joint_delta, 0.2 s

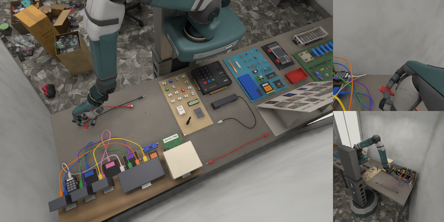R joints 81 53 112 -33 46, 187 -571 958, 47 -24 -85, -43 -90 1, 2, tips 18 34 107, 19 56 108, 7 45 63. Torso joints 800. Base. Camera 520 -355 1690, -33 18 -93, 40 92 3

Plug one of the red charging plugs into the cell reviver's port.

R473464585456496498t503523484i505479484m500500501 B500500500
